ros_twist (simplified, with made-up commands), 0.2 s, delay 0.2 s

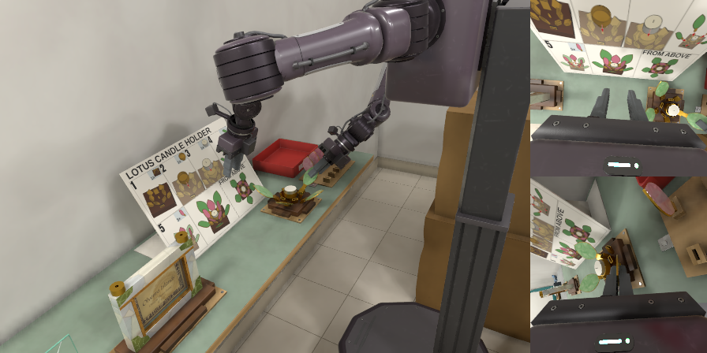R 387 -28 79, 55 55 -63, -21 -63 -74, 2. L 480 259 222, 35 0 -94, 0 -100 0, 30. Base. Camera -143 983 713, 51 -71 -48, -84 -54 -9

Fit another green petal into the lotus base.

right_twist: {linear: {x: 0.006, y: 0.018, z: -0.017}, angular: {x: 0.00, y: 0.00, z: 0.00}}
right_gripper: {position: 0.000}
left_twist: {linear: {x: 0.000, y: 0.000, z: 0.000}, angular: {x: 0.00, y: 0.00, z: 0.00}}
left_gripper: {position: 0.030}
cmd_vel: {linear: {x: 0.000, y: 0.000}, angular: {z: 0.00}}
